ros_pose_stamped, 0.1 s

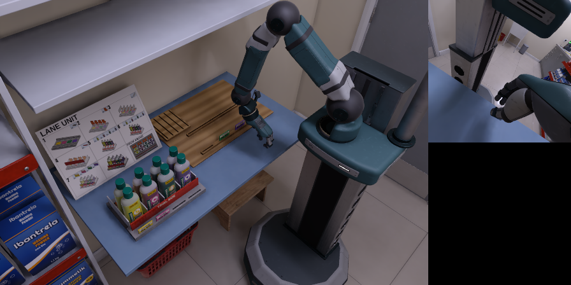R 117 -258 963, -21 -12 -97, 1 99 -13, 18, tips 14 37 125, 21 70 126, 4 71 125. Base. Camera 969 353 2022, -47 -50 -72, -73 68 1
pose: {position: {x: 0.1169, y: -0.2578, z: 0.9626}, orientation: {x: -0.010, y: -0.992, z: 0.063, w: 0.106}}
gripper: {position: 0.0182}
thumb: {thumb_x: 0.0144, thumb_y: 0.0375, thumb_z: 0.1246}
index: {index_x: 0.0210, index_y: 0.0705, index_z: 0.1256}
middle: {middle_x: 0.0043, middle_y: 0.0708, middle_z: 0.1250}
base: {forward: 0.0000, left: 0.0000, turn_left: 0.000}

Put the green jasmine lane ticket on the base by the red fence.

pose: {position: {x: 0.1251, y: -0.2918, z: 0.9772}, orientation: {x: -0.008, y: -0.993, z: 0.042, w: 0.110}}
gripper: {position: 0.0191}
thumb: {thumb_x: 0.0154, thumb_y: 0.0315, thumb_z: 0.1246}
index: {index_x: 0.0210, index_y: 0.0646, index_z: 0.1256}
middle: {middle_x: 0.0043, middle_y: 0.0669, middle_z: 0.1250}
base: {forward: -0.0003, left: 0.0000, turn_left: 0.000}
